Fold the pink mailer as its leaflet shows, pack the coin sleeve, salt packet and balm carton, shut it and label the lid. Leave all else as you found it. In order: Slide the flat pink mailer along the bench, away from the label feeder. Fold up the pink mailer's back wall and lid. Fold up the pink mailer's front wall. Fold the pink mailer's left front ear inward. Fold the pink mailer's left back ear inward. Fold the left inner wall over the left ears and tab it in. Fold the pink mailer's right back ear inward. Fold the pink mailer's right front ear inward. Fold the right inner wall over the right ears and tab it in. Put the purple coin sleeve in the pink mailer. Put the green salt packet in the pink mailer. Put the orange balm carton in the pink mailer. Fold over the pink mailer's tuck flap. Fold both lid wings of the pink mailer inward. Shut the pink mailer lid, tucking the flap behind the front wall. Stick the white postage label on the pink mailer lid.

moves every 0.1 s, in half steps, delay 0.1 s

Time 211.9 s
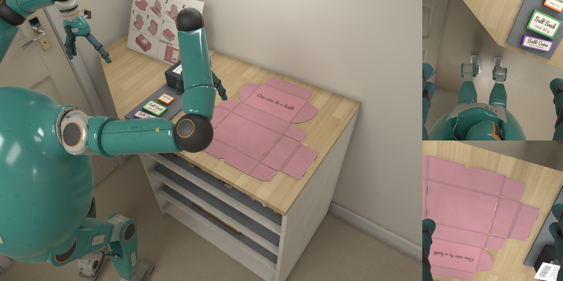C547 R484670456500600500406500534126t500425646i512574647m488574647e485646390 L387659501500600500594500467126t500575645i512426647m488426647e322627528

B488469488
B488468488
B487466487
R500500500 B487465486
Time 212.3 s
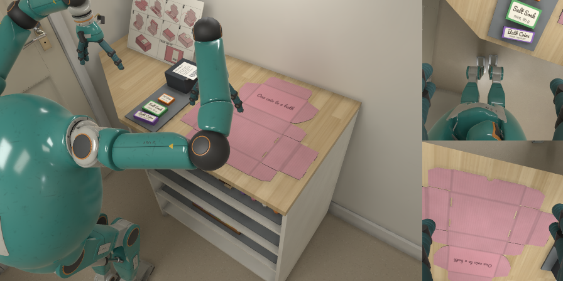C547 R497670442500600500407500538126t500425646i512574647m488574647e494646375 L401659490500600500593500463126t500575645i512426647m488426647e337627520

B486464485
B486463485
B485462485
B485461485
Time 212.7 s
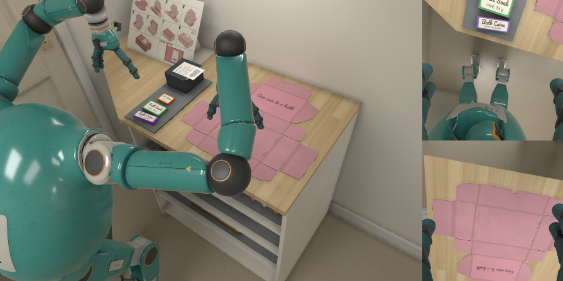C547 R510670424500600500409500542126t500425646i512574647m488574647e505646358 L417659476500600500591500459126t500575645i512426647m488426647e354627509

B485460485
B485460485
B485460484
B485461484
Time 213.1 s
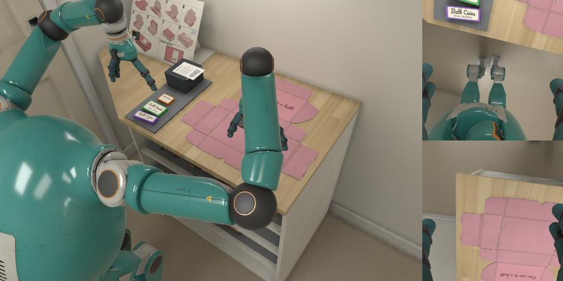C547 R524670405500600500411500546126t500425646i512574647m488574647e516646338 L433659461500600500589500455126t500575645i512426647m488426647e372627496

B485460484
B485461485
B485461485
B486462485
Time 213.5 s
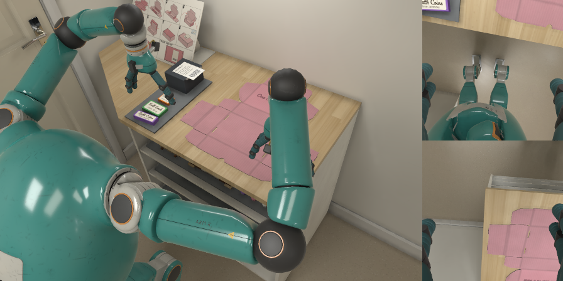C547 R538670384500600500413500550126t500425646i512574647m488574647e526646318 L449659445500600500587500451126t500575645i512426647m488426647e390627483

B486463485
B486465486
B487466487
B488467487
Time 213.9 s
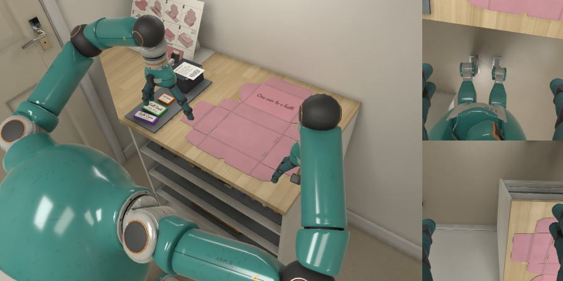C547 R549670364500600500416500554126t500425646i512574647m488574647e535646299 L464659429500600500585500447126t500575645i512426647m488426647e406627470

B488468487
B488470488
B489472489
B490474490
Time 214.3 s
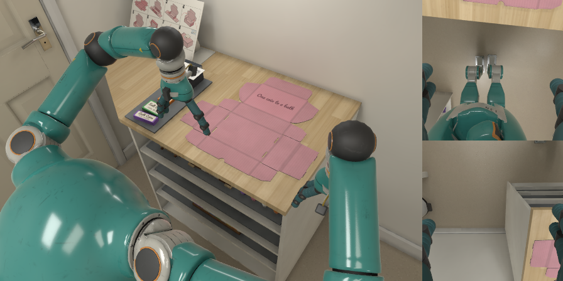C547 R558670347500600500418500557126t500425646i512574647m488574647e541646282 L475659414500600500583500444126t500575645i512426647m488426647e419627458

B491475491
B492478492
B493480492
B494483493
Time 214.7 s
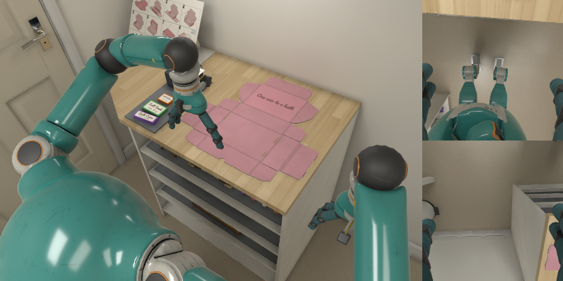C547 R565670333500600500419500559126t500425646i512574647m488574647e546646269 L484659403500600500581500442126t500575645i512426647m488426647e429627448

B494485494
B495488495
B496490496
B498493497
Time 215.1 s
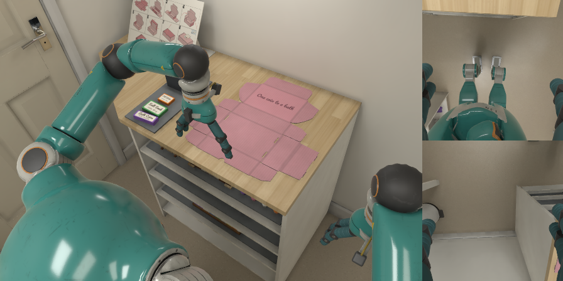C547 R569670324500600500421500561126t500425646i512574647m488574647e549646261 L489659396500600500580500440126t500575645i512426647m488426647e435627442

B499496498
hold
hold
hold
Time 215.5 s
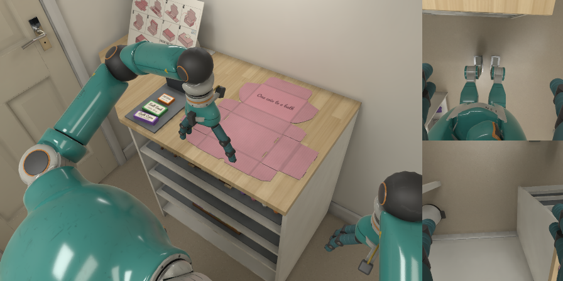C547 R570670322500600500421500561126t500425646i512574647m488574647e550646258 L491659394500600500580500440126t500575645i512426647m488426647e437627440

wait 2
Lt500501499i500499499m500499499
Lt500508496i500492496m500492496
Lt500517489i500482490m500482490
Lt500523483i500476485m500476485
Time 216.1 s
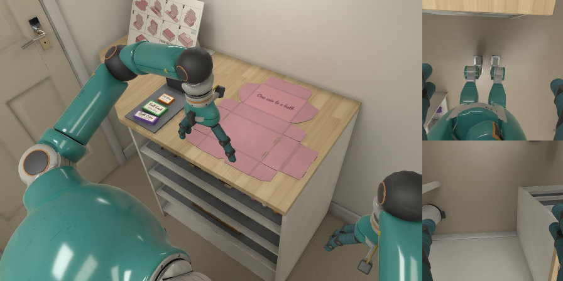C547 R570670322500600500421500561126t500425646i512574647m488574647e550646258 L490659394500600500580500440126t500577644i512425646m488425646e437627440

Lt500520483i500479485m500479485
Lt500512489
Lt500506495i500493495m500493495
Li500497498m500497498
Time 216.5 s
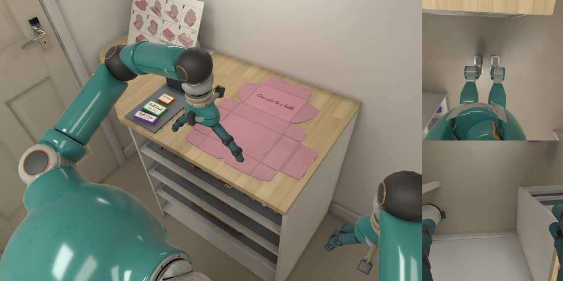C547 R570670322500600500421500561126t500425646i512574647m488574647e550646258 L490659394500600500580500440126t500600627i512401631m488401631e437627440

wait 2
R502502500
R504502501502498500500
R506504501
R508508501504496499500
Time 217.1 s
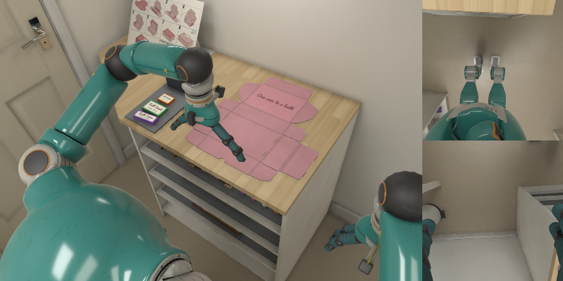C547 R570670322500600501421500561126t500425646i512574647m488574647e549646258 L490659394500600500580500440126t500602626i512398629m488398629e437627440

R511510504506494499500e502514498
R513512504508494499500e504518501
R517514505509494497500e504524499
R519518507509492497500e504526499
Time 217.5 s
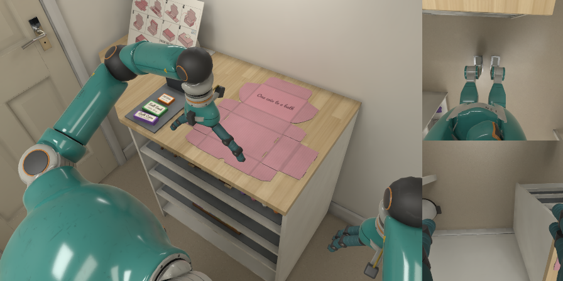C547 R572672323501600505418498558126t500425646i512574647m488574647e550648258 L490659394500600500580500440126t500602626i512398629m488398629e437627440

R520520512511490498500e504522501
R522524514511488498500e504524501
R524524516511486498500e506532501
R525528521513486498500e507534505
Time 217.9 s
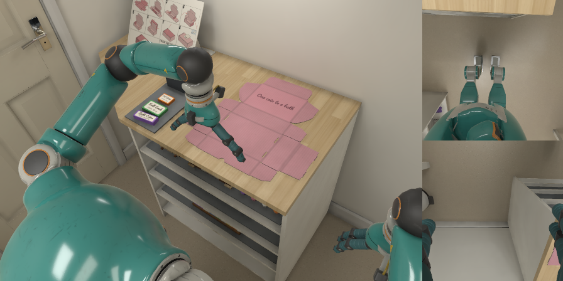C547 R577677325502599512414495552126t500425646i512574647m488574647e550654257 L490659394500600500580500440126t500602626i512398629m488398629e437627440

R524530526513484496500e509538508
R523534532513480494500e512542512
R523532541515478495500e513542518 Le500498500
R522538547513476494500e513544520
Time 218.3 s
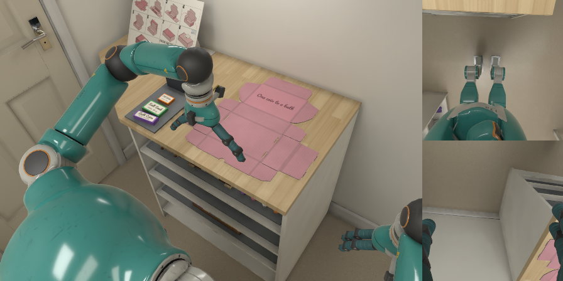C547 R582683331502598522408493539126t500425646i512574647m488574647e552661259 L490659394500600500580500440126t500602626i512398629m488398629e437627440

R519536554514474492500e515542529
R516536562514472492500e515544531
R512532573514470490500e518540540
R506534580514468488500e520540550
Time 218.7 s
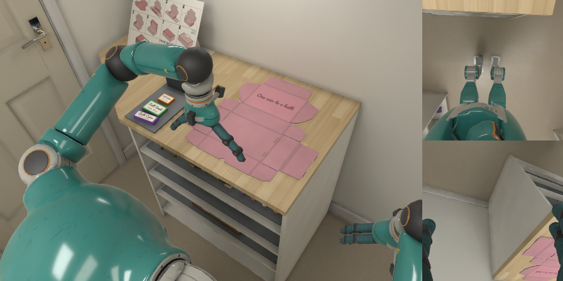C547 R586691343501595532402495520126t500425646i512574647m488574647e556670265 L490659394500600500580500440126t500602626i512398629m488398629e437627440

R503528588515464486500e517540552
R498524595513464484500e518532558
R490520602513462482500e518526562
R486514607514460480500
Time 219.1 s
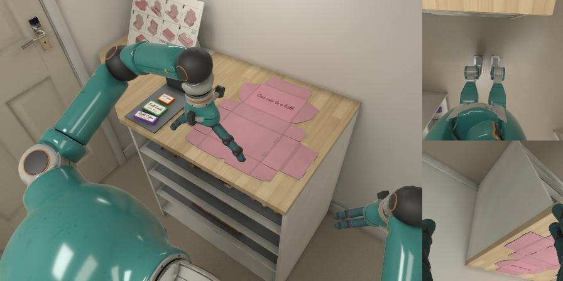C547 R587698362501591541400504494126t500425646i512574647m488574647e560678277 L490659394500600500580500440126t500602626i512398629m488398629e437627440

R481508610514460480500
R474506613512460480500e514506571
R470504617512460480500e514494573
R470500613512462480500e510490571
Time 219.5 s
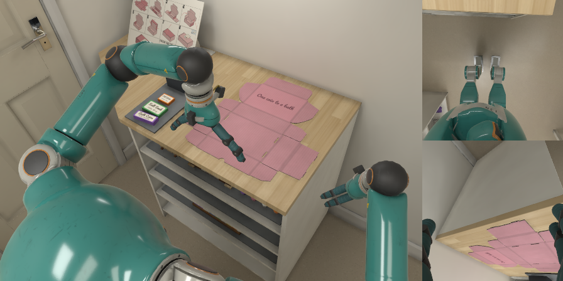C547 R583700387501587549409520465126t500425646i512574647m488574647e564681293 L490659394500600500580500440126t500602626i512398629m488398629e437627440

R471498609512466480500e507486566
R472494601512470480500e505478564
R475494595512472480500e504474560
R479494588512474480500e501472555
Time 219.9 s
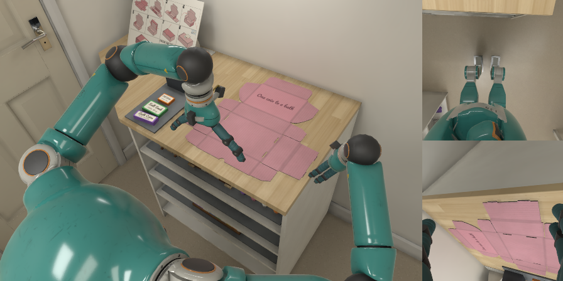C547 R576700411500583556425537445126t500425646i512574647m488574647e566677309 L490659394500600500580500440126t500602626i512398629m488398629e437627440

R482492582510474479500e499470553
R483490574510478479500e498466548
R486490567508480479500e496466544
R489484561508482477500e495464540
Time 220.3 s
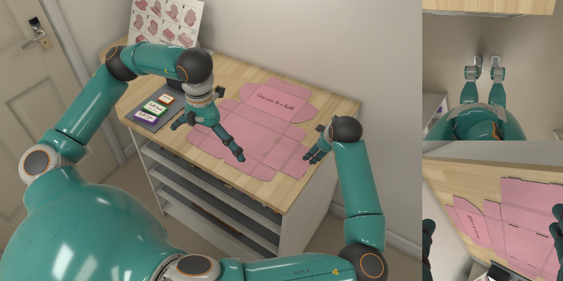C547 R572698430501579562444552435126t500425646i512574647m488574647e566671321 L490659394500600500580500440126t500602626i512398629m488398629e437628440

R492486556508482477500e494468535
R493482550506484479500e492468533
R496482544506486479500e493468531
R499482538506488479500e494470525
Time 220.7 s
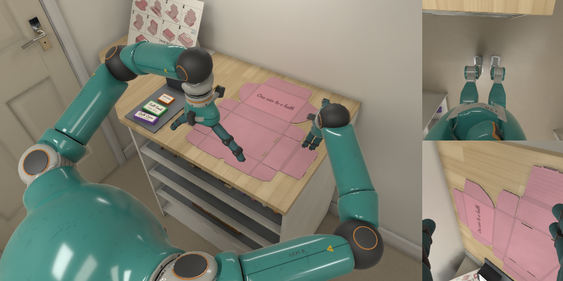C547 R570694442506575566463563431126t500425646i512574647m488574647e564663330 L490659394500600500580500440126t500602626i512398629m488398629e437627440

R500484533505490483500e494472523
R501484527503490484500e493474519
R500484522502492486500e493478515
R501486518504494489500e494482509
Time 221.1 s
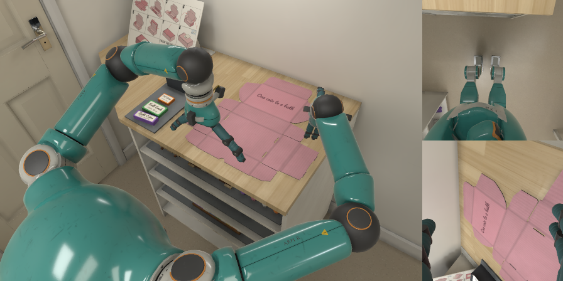C547 R570691450510572569479569431126t500425646i512574647m488574647e563657335 L490659394500600500580500440126t500602626i512398629m488398629e437628440

R502492513502496490500e496490510
R502490511501498492500e497490508
R501500506501498496500e499498506
Re500498502
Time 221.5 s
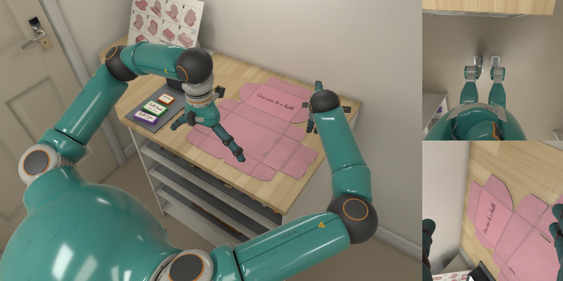C547 R571689453513570570486571431126t500425646i512574647m488574647e562654337 L490659394499600500580500440126t500602626i512398629m488398629e437628440

hold
hold
hold
R501512504t500503500i500497500m500497500 L502518547499490492500t500496503i500504503m500504503e451484524
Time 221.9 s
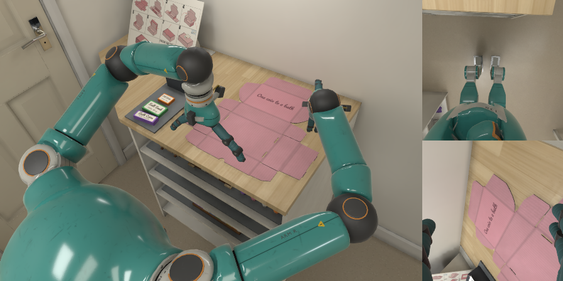C547 R571688453513569571487572432126t500425646i512574647m488574647e562654337 L490659394500600500580500440126t500602626i512398629m488398629e437628440

R502524511t500512500i500489500m500489500 L504534592499478484500t500488510i500513508m500513508e413486546
R502530514i500488500m500488500 L503538614498474479500t500488510i500513508m500513508e408510553
R504528515t500510499i500489499m500489499 L503540612498476479500t500488509i500512507m500512507e425534548
R506528513t500502501i500501500m500501500 L505540611499476480500t500495504i500510506m500510506e426536542
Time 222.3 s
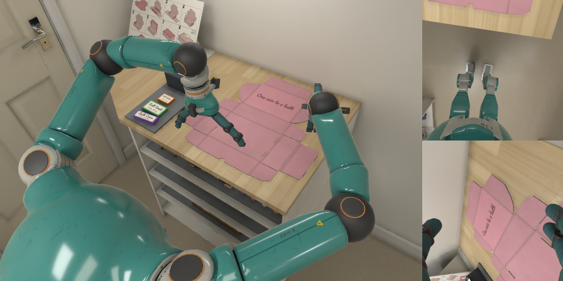C547 R571692455513570571487572432112t500435646i512564647m488564647e561656339 L491664410510600499586491450126t500594633i512408635m488407635e424627447

R504530513t500508502i500494501m500494501 L506540609499474480500t500496504i500505504m500505504e435538533
R504526513t500499500i500498500m500498500 L504538608499474480500t500497503i500504503m500504503e440546530
R502530514t500500499 L504540608499474480500t500499501i500499500m500499500
R505524515t500499498i500502499m500502499 L506538609499474480500t500493503i500505502m500505502
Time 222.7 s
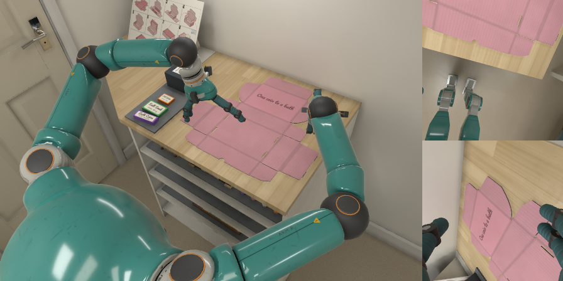C547 R572699458513570571487572432101t500441647i512559647m488559647e560659342 L493673434525597501592477468126t500587638i512415640m488415640e409636456

R504530513t500509501i500494501m500494501 L506540609499474480500t500497501i500501501m500501501
R504528513t500502500i500499500m500499500 L506538609499474480500i500501501m500501501
R504528513t500505500i500495500m500495500 L505540611499474480500t500501500
R504528515t500497499i500502499m500502499 L506540609499476480500
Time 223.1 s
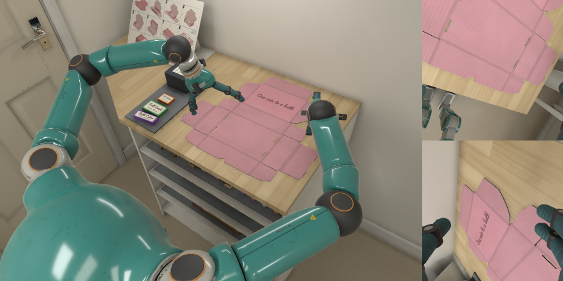C547 R573704461513570571487572432095t500444647i512556647m488556647e558662345 L495681458538592506592463486126t500583640i512417641m488417641e399644459

R504526513 L506538607499476480500
R501516508 L506538607499474480500
R502506502 L506540609499474480500
L506540607500474478500
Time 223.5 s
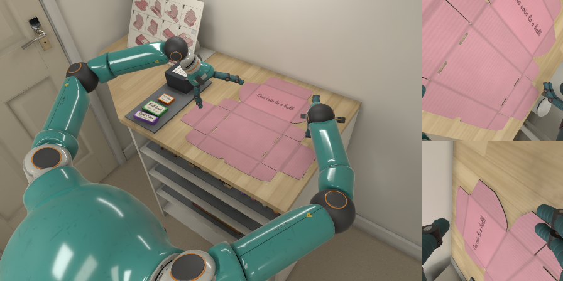C547 R574709464513570571487572432099t500441646i512557647m488557647e557665348 L496690482550586514586449504126t500584640i512417641m488417641e394652460

L506540609500474478500
L506540609499474480500
L508540607499474480500
L508540607499474480500
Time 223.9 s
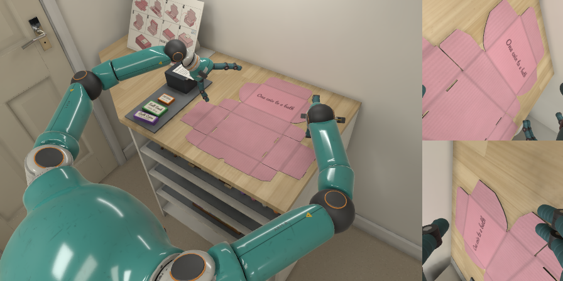C547 R574709464513569571487572432099t500441646i512557646m488557646e557665348 L498699506559577523575437520126t500584640i512417641m488417641e395660461

L507536599499476482500
L506522562500486488500
L502508521501494494500
hold
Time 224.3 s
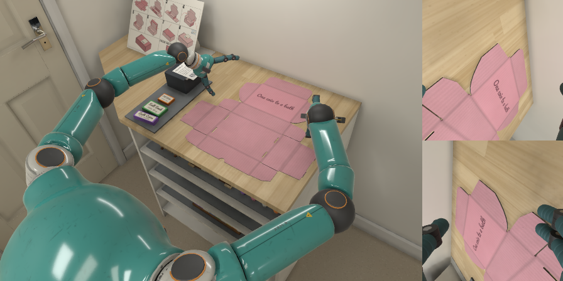C547 R574710464513570571487572432099t500441646i512557646m488557646e557665348 L499706525564570532563429532126t500584640i512417641m488417641e403667460

hold
hold
hold
L502498500
hold
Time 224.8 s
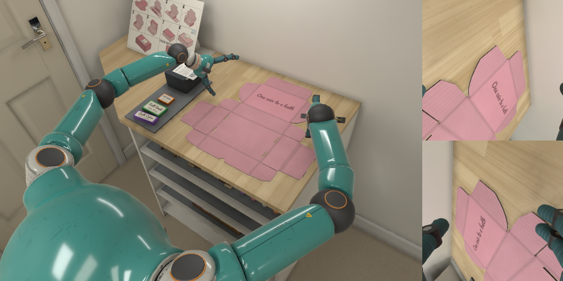C547 R574709464513569571487572432099t500441646i512557646m488557646e557665348 L499706526564569533562428532126t500584640i512417641m488417641e402667460

L502498498
hold
hold
hold
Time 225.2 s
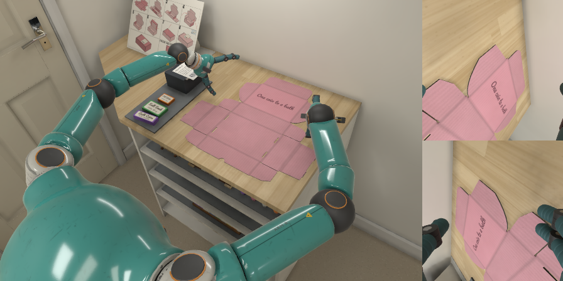C547 R574709464513569571487572432099t500441646i512557646m488557646e557665348 L499706525564569533562428532126t500584640i512417641m488417641e402667460

R503520494 L505518495
R506540491 L508536487
R506544491 L506540489
R501532496 L501530494
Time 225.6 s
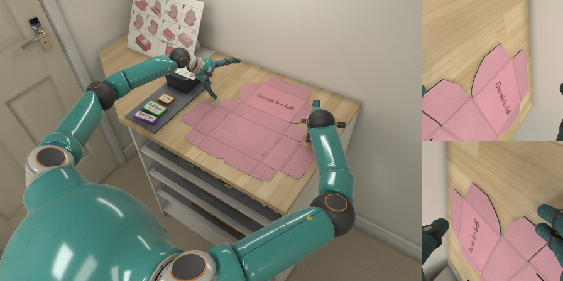C547 R575715462513570571487572432099t500441646i512557646m488557646e557667347 L500710524564569533562428532126t500584640i512417641m488417641e403669460

R498522498 L498524498
R498516498 L498518498
R500516500 L500518500
Ri500503500m500503500 Lm500498499
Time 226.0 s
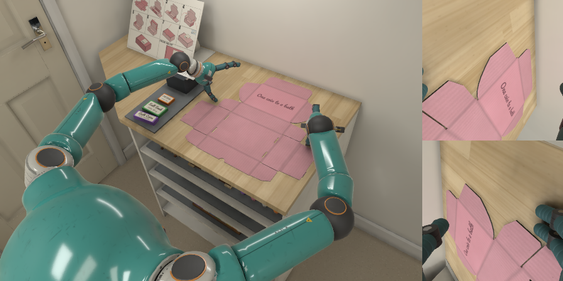C547 R574718462514569571487572432097t500441646i512555647m488555647e557670347 L500713523564569533562428532126t500584640i512419642m488419642e402671459

R500514502i500505500m500504500
Rm500505500 Li500498498m500497498
R498512500i500507500m500506500 L500514498i500497498m500496498
R492508488m500507500 L494510489e477496504
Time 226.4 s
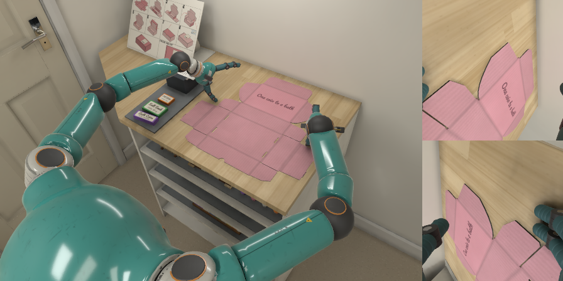C547 R574718461514569571487572432096t500441646i512554647m488554647e557670347 L500713523563570533562429532126t500584640i512419642m488420643e403671459

R484504475i500508499m500508499 L486504475i500496498m500494497
R482504462i500509499m500509499 L480504464i500495498
R482504454i500509499 L479504456i500495498m500492496
R478506437i500508499m500508499e525486439 L476504437i500496498
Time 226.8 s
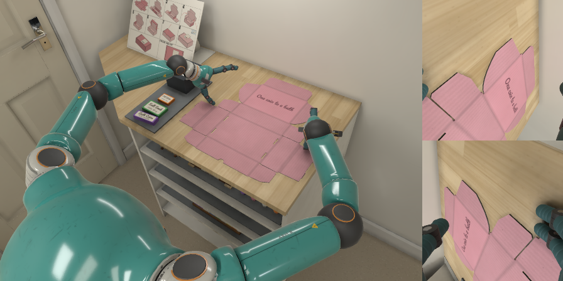C547 R571717456514569571487572432098t500441646i512556647m488557647e560669341 L497713518564569533562428532126t500584640i512418642m488419642e396669460

R475508421i500508498 L472506418i500496498m500494497
R473508412498498502500m500507498 L469506409m500494497
R471508410 L467506407498498500500
R471508412 L467506407i500498499
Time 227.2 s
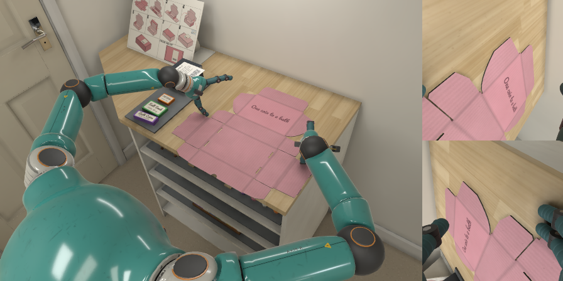C547 R566717440513569571488572432100t500441646i512558647m488558647e565666327 L491713501564569534562428532126t500584640i512416641m488417641e383666460

R472508414 L469506411
R477508431500498500500 L475506431e465490494
R484508453e503484460 L484506453i500499500
R491510472m500505499e500488478 L491506472m500496498
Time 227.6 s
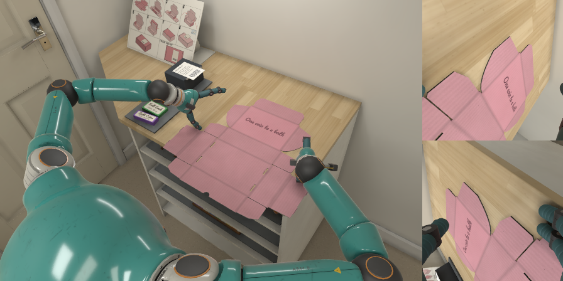C547 R560717425513569572489573432100t500441646i512559646m488559646e567664311 L485713485564569534561428532126t500584640i512416641m488416641e374664458

R495508483498500502500i500506499 L495506485i500499500
L497506493i500500499
hold
Lm500497498
